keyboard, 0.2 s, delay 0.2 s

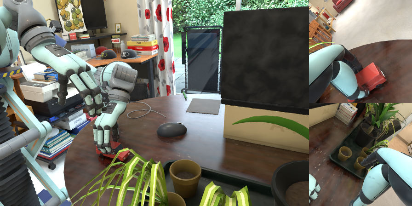R -177 180 448, 0 100 0, 88 0 -47, 96, tips 15 -12 123, 21 106 124, 4 106 125, -13 107 122. L -161 370 562, 3 100 -6, 46 4 89, 29, tips 15 -23 124, 21 -67 125, 4 -67 125, -13 -68 122. Camera 405, -3 39 92, 100 7 0

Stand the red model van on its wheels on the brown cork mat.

L> d16 r28 w15 q4 x16 thumb 0 -1 0 ring 0 2 0
